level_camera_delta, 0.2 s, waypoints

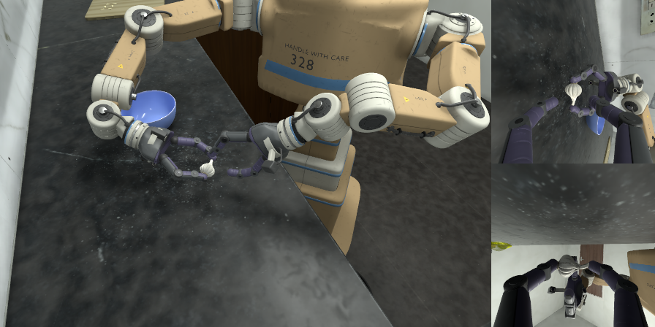R -98 498 458, 89 38 -24, 24 3 97, 46, tips 0 -31 146, 0 31 147. L -54 473 446, -82 56 8, -55 -83 11, 48, tips 0 33 146, 0 -32 147. Camera 1401, -1 73 68, 100 2 0

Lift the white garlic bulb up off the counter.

R508510501474485516485t500504499i500494499 L501505504476507490501t500500500i500499500
